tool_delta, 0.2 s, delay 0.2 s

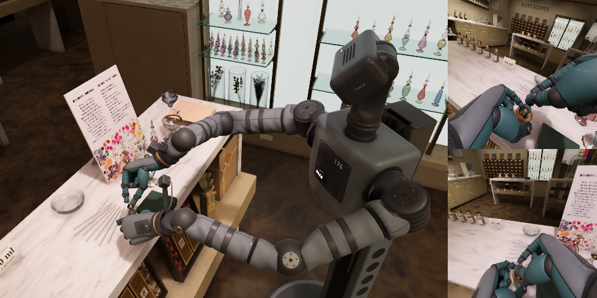R -251 692 670, -26 82 -51, -89 0 46, 0, tips 15 35 124, 16 55 126, 7 45 63, -10 43 56, -22 42 51. L -251 762 665, -29 64 71, 92 1 38, 18, tips 15 -24 124, 15 -70 125, 6 -45 63, -10 -43 56, -22 -42 51. Camera 1727, 0 61 79, 100 0 0

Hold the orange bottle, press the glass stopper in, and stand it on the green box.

R498501505t503518494i503483493m500499500r500500500l501499500 L500500500500500500485t501484496i502516496m500500500r500500500l500500500
